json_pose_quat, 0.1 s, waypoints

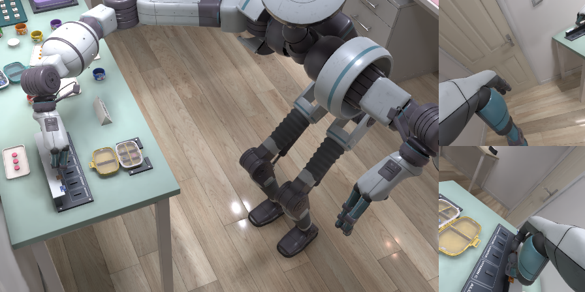R 870 -219 861, 16 2 -99, 28 96 6, 1, tips 24 42 132, 27 73 135, 9 54 86. L 421 511 1088, 0 0 -100, -100 0 0, 119, tips 21 14 152, 30 -130 154, 6 -130 154. Base. Camera 1146 823 2066, -44 -50 -74, -79 62 4
{"right": {"position": [0.870, -0.219, 0.861], "rotation": [0.076, 0.146, 0.986, 0.021], "gripper": 0.001, "thumb": [0.024, 0.042, 0.132], "index": [0.027, 0.073, 0.135], "middle": [0.009, 0.054, 0.086]}, "left": {"position": [0.421, 0.511, 1.088], "rotation": [0.000, -0.707, 0.707, 0.000], "gripper": 0.119, "thumb": [0.021, 0.014, 0.152], "index": [0.030, -0.130, 0.154], "middle": [0.006, -0.130, 0.154]}, "base": [0.000, 0.000, 0.000]}

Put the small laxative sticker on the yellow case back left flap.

{"right": {"position": [0.830, -0.204, 0.861], "rotation": [0.024, 0.158, 0.987, 0.024], "thumb": [0.024, 0.044, 0.133], "index": [0.027, 0.072, 0.135], "middle": [0.009, 0.054, 0.088]}, "left": {"position": [0.420, 0.511, 1.088]}, "base": [0.000, 0.000, 0.001]}
